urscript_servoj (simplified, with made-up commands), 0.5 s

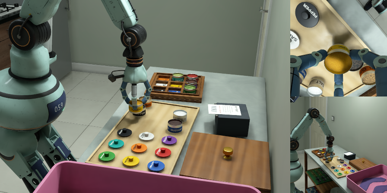R joints 4 22 121 1 28 -107, 399 -28 888, 2 0 -100, -22 97 -1, 47, tips 0 -32 146, 27 16 146, -27 16 146. Torso joints 271. Base. Camera 764 -1198 1484, -25 87 -42, 96 27 0
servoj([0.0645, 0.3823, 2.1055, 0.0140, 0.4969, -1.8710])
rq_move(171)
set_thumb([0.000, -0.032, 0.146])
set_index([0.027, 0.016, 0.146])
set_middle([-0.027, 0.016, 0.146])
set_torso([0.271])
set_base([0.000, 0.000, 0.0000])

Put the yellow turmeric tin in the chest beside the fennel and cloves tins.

servoj([-0.1836, 0.4218, 1.9828, -0.0451, 0.5913, -1.6173])
rq_move(198)
set_thumb([0.000, -0.023, 0.143])
set_index([0.015, 0.009, 0.142])
set_middle([-0.016, 0.009, 0.142])
